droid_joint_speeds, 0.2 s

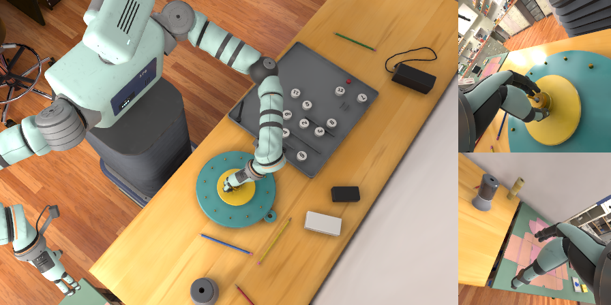R joints 126 141 -95 131 -121 88 -169, 361 -481 262, 1 0 -100, 94 -34 0, 81, tips 13 -10 103, 18 89 104, 3 90 105. L joints 82 33 -62 75 132 -89 -41, 517 0 57, 1 1 -100, 48 88 1, 33, tips 13 -16 104, 20 -62 105, 5 -62 105. Torso joints 157. Base. Camera 718 -310 1198, -23 31 -92, 79 61 1

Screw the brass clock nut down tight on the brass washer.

[0.00, 0.00, -0.01, -0.01, 0.00, -0.01, 0.00, 0.00, 0.000, 0.000, 0.000, 0.000, 0.000, 0.000, 0.000, 0.000, 0.000, -0.10, 0.55, -0.26, 1.05, -1.40, 1.55, 1.87, 0.59, 0.000, 0.000, 0.000, 0.000, 0.000, 0.000, 0.000, 0.000, 0.000, 0.001, 0.000, 0.000, 0.00]
